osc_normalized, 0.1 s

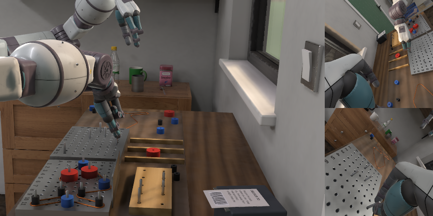R 648 -65 73, 31 8 -95, 2 100 9, 0, tips 21 47 153, 25 68 155, 9 56 79. L 665 271 299, 19 6 -98, -45 89 -4, 33, tips 21 -21 153, 22 -95 155, 8 -54 93. Camera 770 -1279 463, 1 97 -25, 100 0 4

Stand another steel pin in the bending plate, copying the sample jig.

[0.000, -0.001, -0.022, 0.000, 0.000, 0.000, 1.00, -0.001, -0.019, 0.006, 0.000, 0.019, 0.007, 0.000, 0.000, 0.000, 0.000, 0.000, 0.000, 0.000, 0.000, 0.000, 0.45, 0.000, 0.000, 0.000, 0.000, 0.000, 0.000, 0.000, 0.000, 0.000]
